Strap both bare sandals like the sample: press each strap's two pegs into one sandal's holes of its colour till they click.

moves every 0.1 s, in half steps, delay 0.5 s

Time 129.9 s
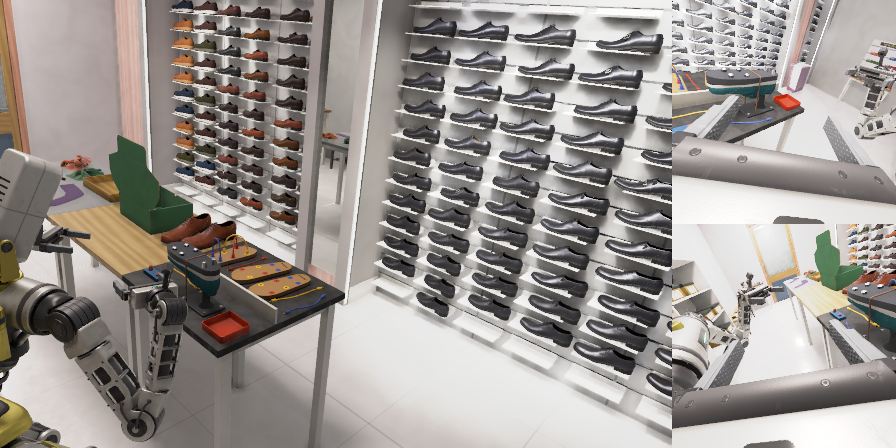C521 R377669549435507575576508565110e399734491 L307676614600507500501498400110e227733586

hold
R500496500 L500496500
R500486500e500486500 L500486500e500486500
R500472500e497472501 L500474500e499472497
R500460500e498460499 L500460500e501460498
R500452500e506452501 L500450500e500454504
R500448500e509450500 L500446500e500450509
R500450500e507452499 L500450500e499452506
R500454500e503456499 L500456500e499456502
R500458500e500458500 L500458500e500458500
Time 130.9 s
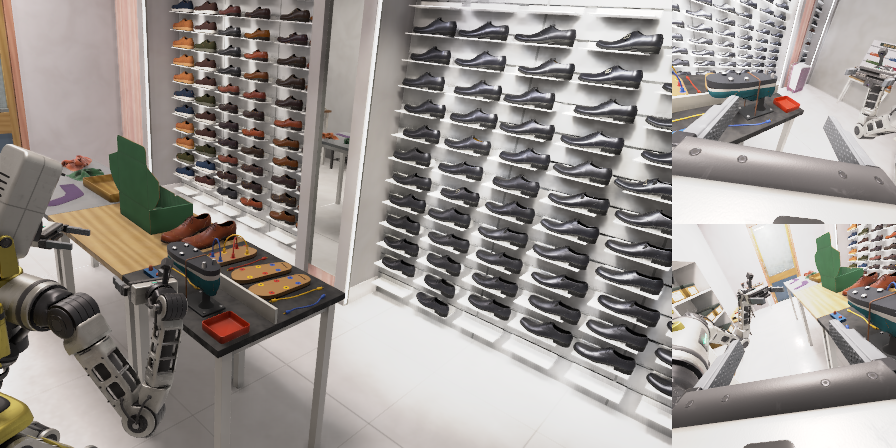C521 R377663549435507575576508565110e399728491 L307670614600507500501498400110e227728586

R500458500e499460502 L500460500e501460498
R500460500e497460501 L500460500e501460498
R500462500e496460500 L500460500e499460497
R500460500e496460498 L500460500e501458498
R500458500e498458499 L500458500e501458498
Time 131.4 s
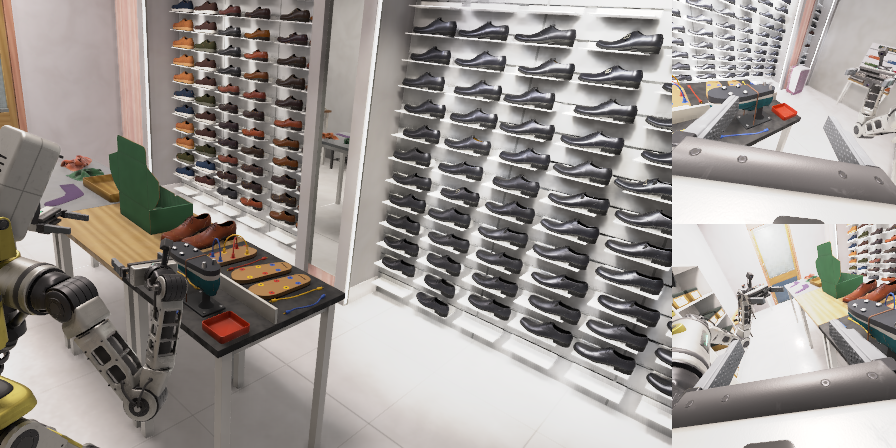C521 R377650549435507575576508565110e401715491 L307657614600507500501498400110e227715587

R500456500e500456500 L500456500e500456500
R500462500e496460500 L500460500e499460497
R500472500e487470500 L500472500e499466488
R500486500e488484501 L500486500e500482491
L500496500
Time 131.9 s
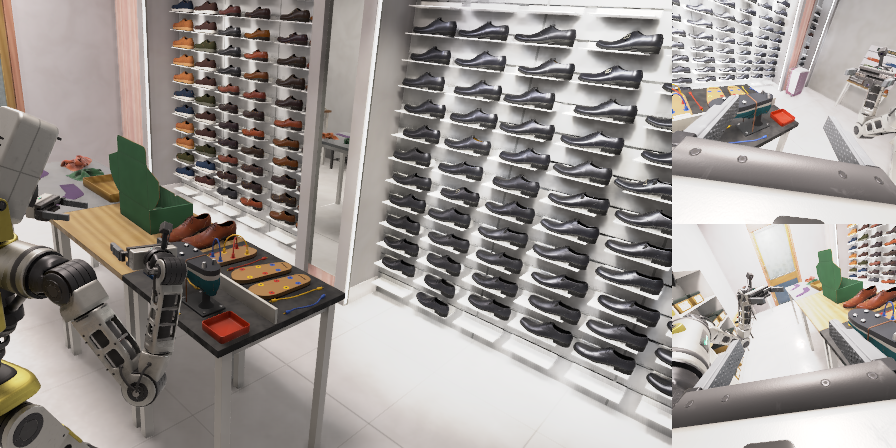C521 R377639549435507575576508565110e400704491 L307646614600507500500498400110e227704587

hold
hold
hold
R486482493503488506460 L497496480489510494460
R472464488509476514460 L491490461478520491460
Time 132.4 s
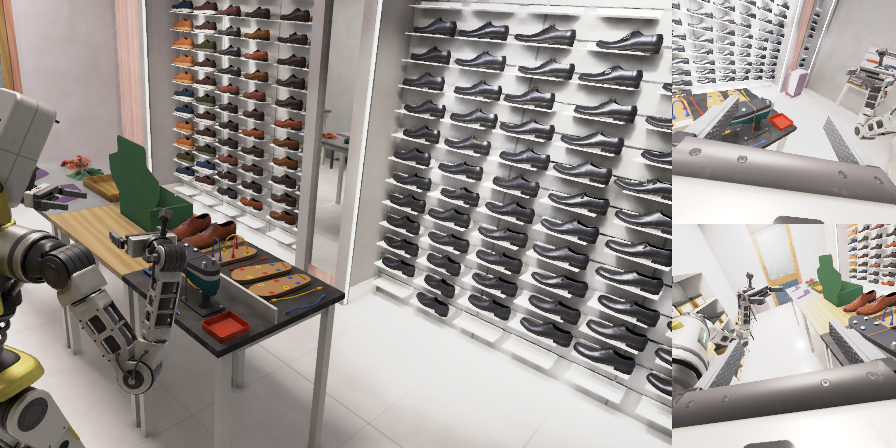C521 R377633549435507575576508565110e398698491 L307640614600507500501498400110e227697585

R465454484509470518460 L487484455472524488460
R467450481509470523460 L485480456473526486460
R473446479508470524470 L482476457472526485479
R479446480507470526500 L478470459472524485500
R486446484503472529500 L476466460474524484500
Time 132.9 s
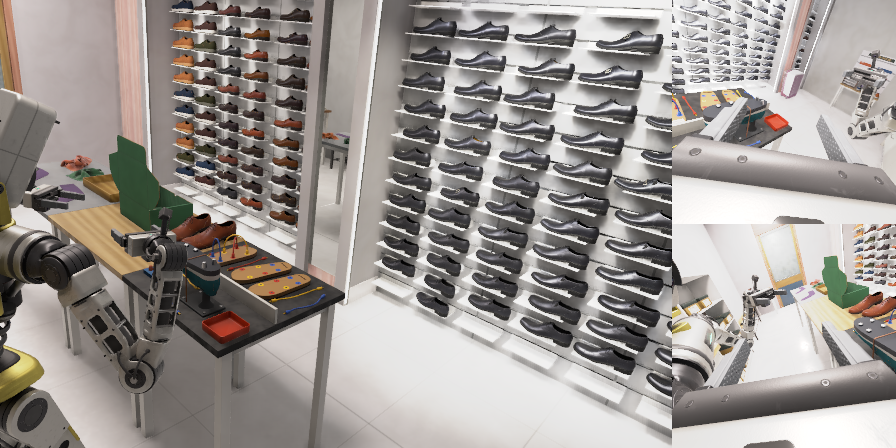C521 R374629548428502570570510571070e400697493 L306639610600503493493490401070e228699584

R492446485500474530500 L474464464475524483500
R498446487499476531500 L472460467473524482500
R503446490499478531500 L468456470473524482500
R509448496496478534500 L466452474475524483500
R516450499494480533500 L465448477473524482500e524506501
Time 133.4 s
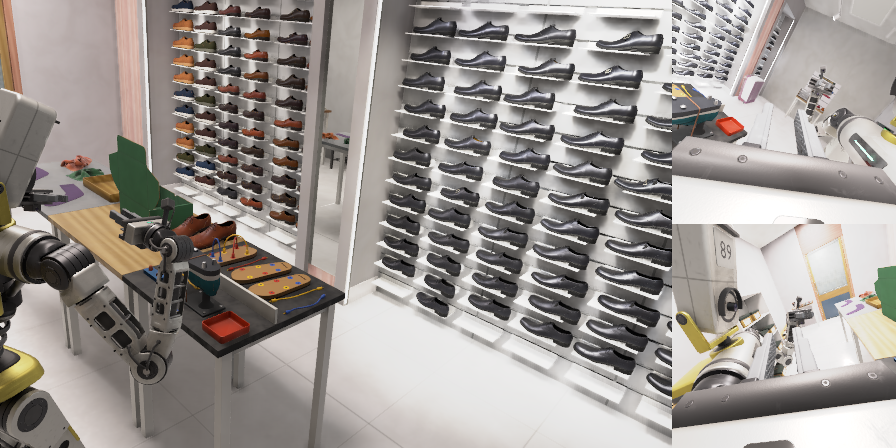C521 R367615543414480548545518588023e404695499 L301632599595486472469469410029e230701581

R521454507491482534500 L462446482474522480500
R524458510489484535500 L462446487474522480500
R527462517489486535500 L460444490474522480500
R532466521487488534500 L457440496473520479500
R535472527484488535500 L459440501474520477500
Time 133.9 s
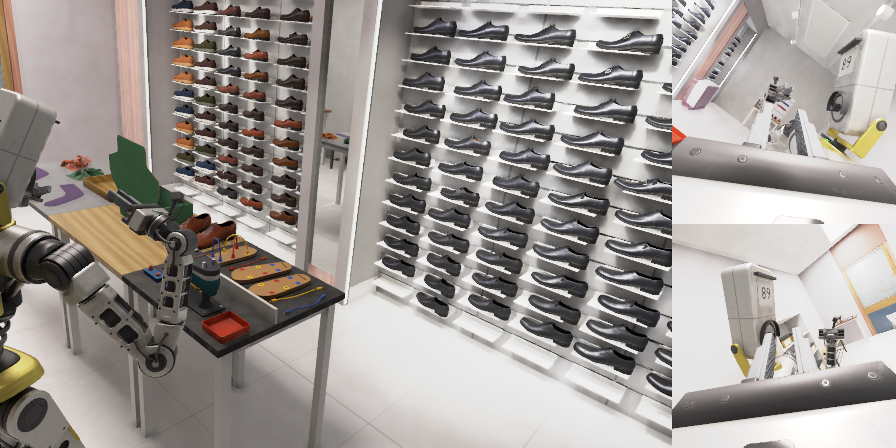C521 R369601541415456531518530594023e405694504 L293620591583463459445456429029e235703580

R537478533484488535500 L459440506474520477500
R539484538482490534500 L460438511473520479500
R540488541481492533500 L462438516472518481500
R540496545479494532500 L464438522472518481500
R539504550476494533500 L465438524472518481500
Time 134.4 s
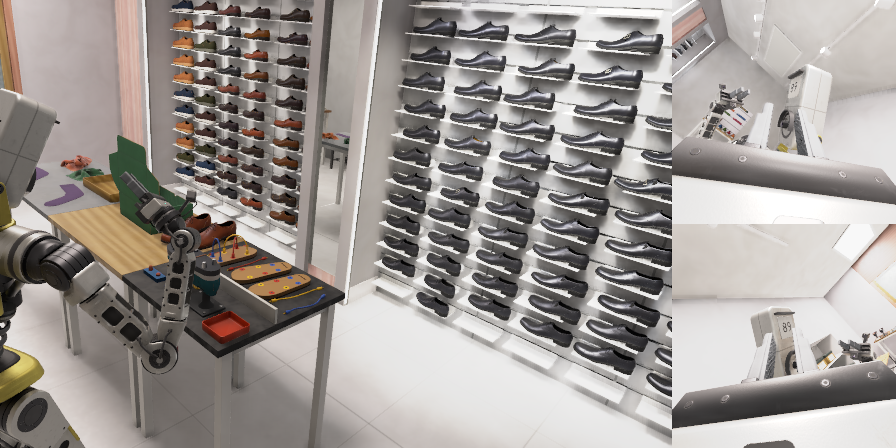C521 R377592546429435527494543590023e405694506 L282605589565438457425454452029e240704581

R540512553476496533500 L470440532470518480500
R540518553477496531500 L473440535469518482500
R538528556475496530500 L478442543468518483500
R536534557474496529500 L480446546467518485500
R533542558472498528500 L488448550466518487500
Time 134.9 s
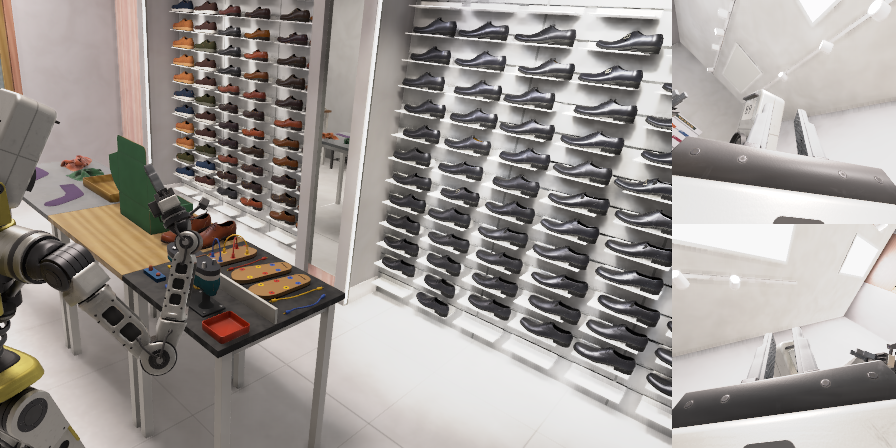C521 R387590557449422535473554580023e404695504 L272588594545418465411460478029e244701587

R530548556472498528500 L493450553467518490500
R527556557472498528500 L498456555466516491500
R523564555473498526500 L504462556464516495500
R520572553471500525500 L510466559463516497500
R515578553471500525500 L516472560462516499500
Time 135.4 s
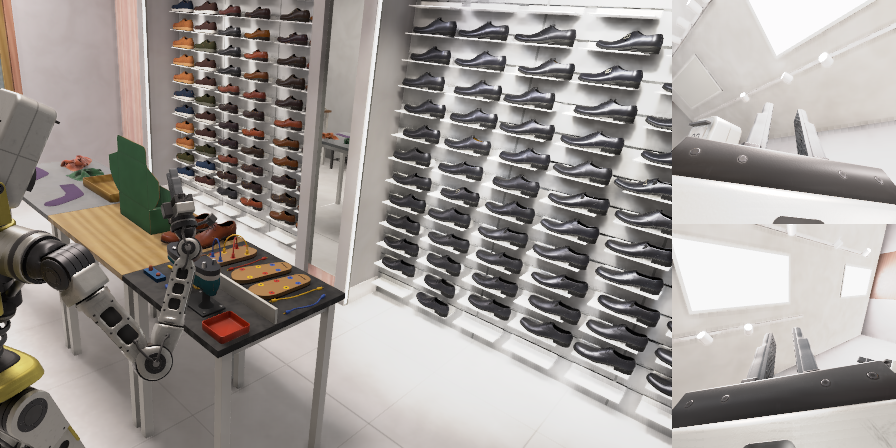C521 R397597572469421552454561565023e402696498 L266573605528405486404471504029e245695594

R508584549471498525500 L522480561463516501500
R505590547468498526500 L526488559464514504500
R498594544469498525500 L529496558463512506500
R489598542469498525500 L534504556464512508500e449452512
R484604539467498524500 L538512553463512510500
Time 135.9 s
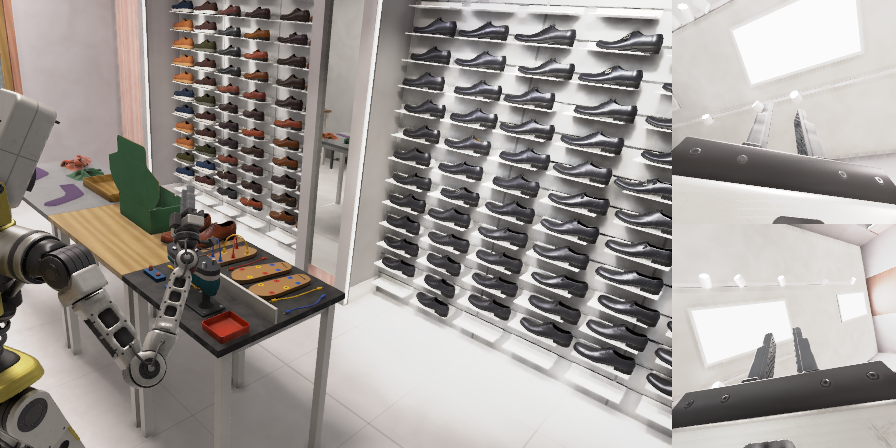C521 R403615587487431572438562548023e400697491 L268563620523404513405481527029e237685602

R477608535467496524500 L537520551464512513500
R470610532468496522500 L539528547465512516500
R462610530467496521500 L540536544467510516500
R457610527467494519500 L541542539466510518500
R451608524467494519500 L541550535467510521500
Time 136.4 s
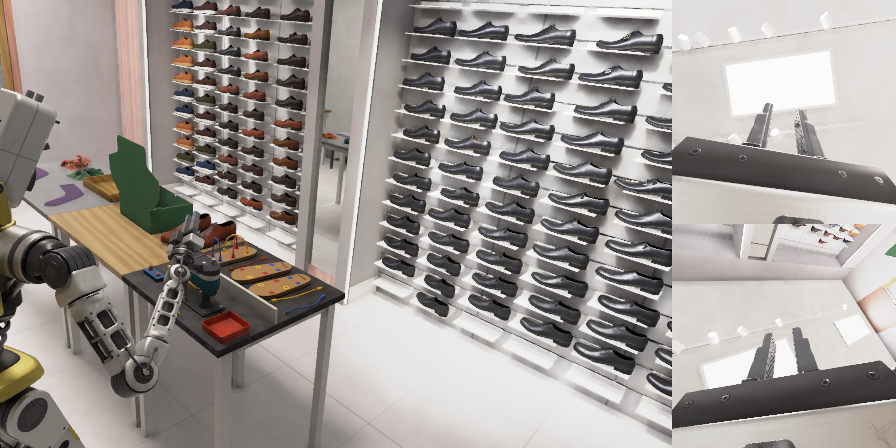C521 R401641598499453588423557530023e397697485 L276563636531414540411488543029e225673606

R445606523467494519500 L536556530468510522500
R441602523467492519500 L534562525470510523500
R440600525467490516500 L534568522469508525500
R440600525465488516500 L532572517471508525500
R442596524464486513500 L530574511473510526500
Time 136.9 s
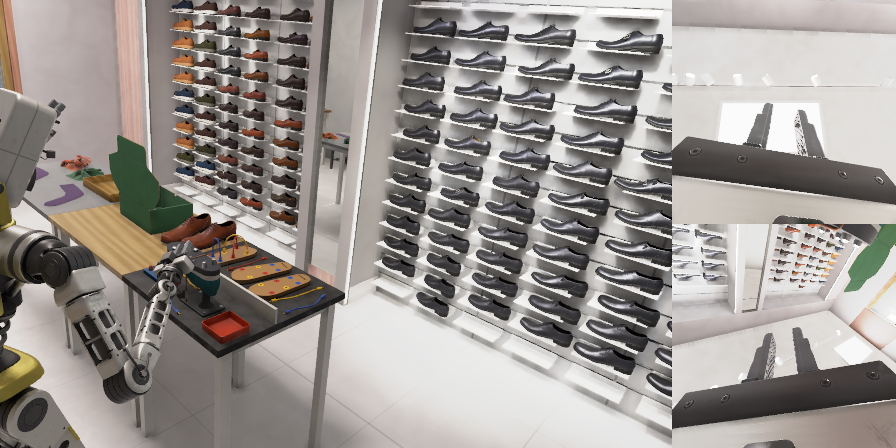C521 R391670606502480598412547511023e394698482 L287573647548436560417490555029e214663606

R447592524465486511500 L526578507473510526500
R456584524466486509500 L521582502473510526500
R466578523464484508500 L519586499474512529500
R480570521463482506500 L516586495474512529500e473470482
R493562519464482504500 L512588490475512530500e473478482
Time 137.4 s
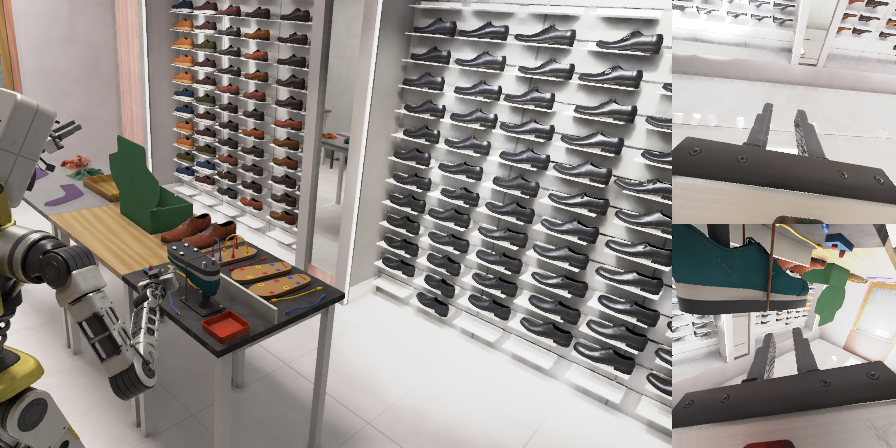C521 R375697613494511599406533490023e398698489 L295591652564467569424489565029e206655602

R505552516464482504500 L508588484476512528500e481484484
R516544513463482501500 L503590481476514528500e481490484
R529530509463482501500 L500588478478514529500
R539518502463482501500 L495588475477514531500
R548498498467482503500 L493586469478516529500
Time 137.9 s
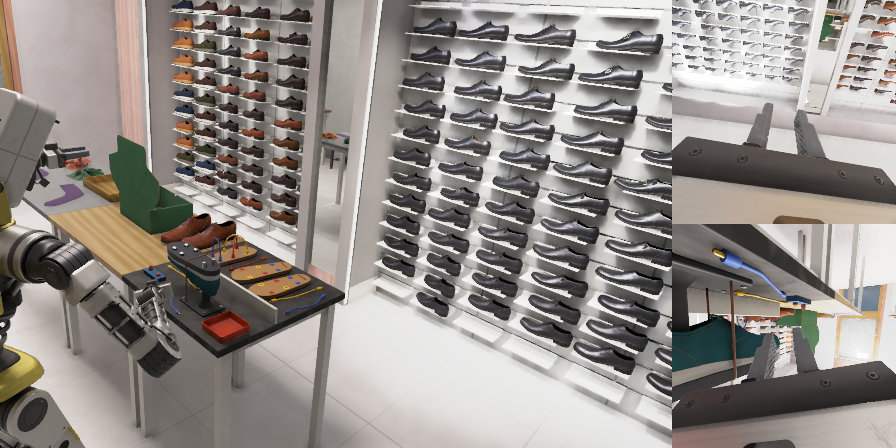C521 R367717619478541589407520468023e409690504 L300613652575501566435487574029e199649598

R547490493469482504500 L488586467478518529500
R526488493480488503500 L483584464480518530500
R505494498 L480576465481516528500
L488548476489510517500
L496518491496504507500
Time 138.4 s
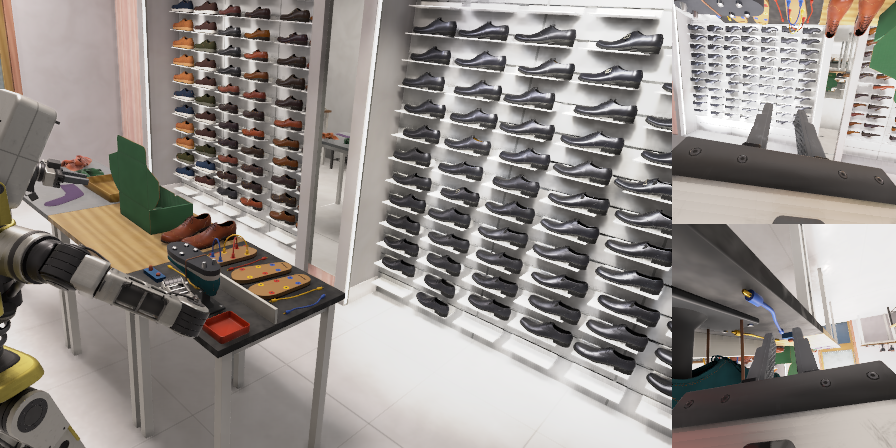C521 R376724620465566567414506449023e421670519 L300637645578534553448488585029e194647594

hold
hold
hold
hold
L489530483492508511500
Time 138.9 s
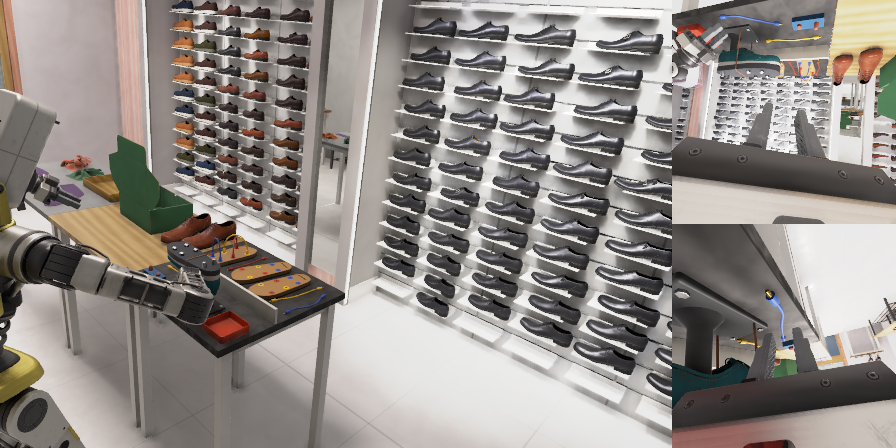C521 R380723620461571559417500445023e423667520 L296652638575554538460490591029e192647591

L476562465484516523500
L467574456481520528500
L465568455483522527500
L467554460485518524500
L474542468488514519500
L482528479492510511500
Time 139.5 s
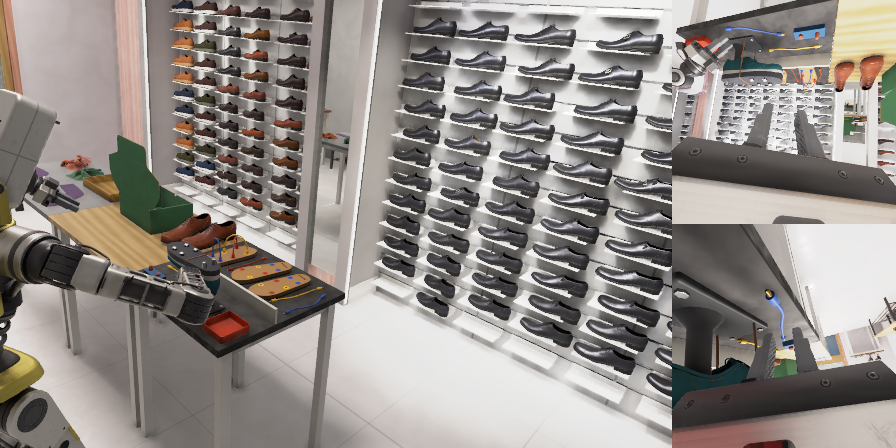C521 R379723620461571559417500445023e422667520 L294658635572562531466493594029e192647590

L487518486494506508500
hold
L499502497499502502500
hold
hold
